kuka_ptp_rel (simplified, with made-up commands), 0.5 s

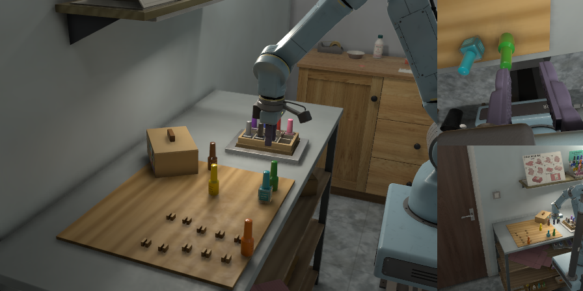R joints -3 22 0 118 -13 46 -9, 486 24 142, 0 0 -100, 2 -100 0, 28. Torso joints 536. Base. Camera 186 1133 634, 34 -85 -41, -93 -37 2

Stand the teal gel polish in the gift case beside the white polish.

PTP_REL {A1 -9.99, A2 1.68, A3 0.69, A4 2.25, A5 0.64, A6 -4.69, A7 13.66}
